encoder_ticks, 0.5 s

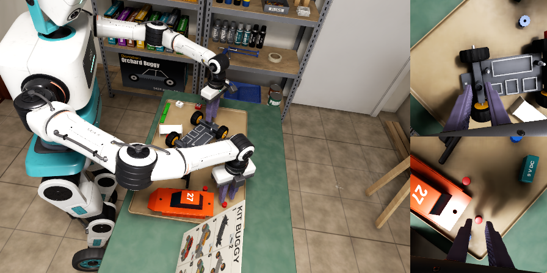R joints 91 43 -106 67 -83 77 -81, 566 -341 64, 0 0 -100, 97 25 0, 27. L joints 83 4 -84 53 -99 90 2, 574 35 93, 0 0 -100, -72 -69 0, 26. Torso joints 388. Base. Camera 334 -836 901, 17 67 -72, 98 -15 9
3082,2535,846,2808,1101,2919,1124,27,2991,2098,1089,2650,922,3069,2070,26,388,0,0,2048

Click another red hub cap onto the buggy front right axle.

3029,2524,840,2790,1082,2862,1123,0,2946,2085,1069,2619,902,3020,2056,0,388,0,0,2048
